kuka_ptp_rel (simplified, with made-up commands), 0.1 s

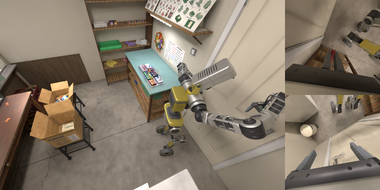R joints -15 135 39 98 -45 97 -147, 370 -282 1219, 0 0 -100, 0 100 0, 110. L joints 61 78 -93 138 -119 71 3, 261 263 834, 4 -4 -100, -88 -48 -1, 11. Torso joints 417. Base. Camera -449 -639 1882, 6 68 -73, 100 -6 2

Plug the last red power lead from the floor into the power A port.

L: PTP_REL {A1 2.17, A2 -1.22, A3 2.53, A4 1.13, A5 3.41, A6 3.13, A7 4.66}
L: GRIP(0.0)
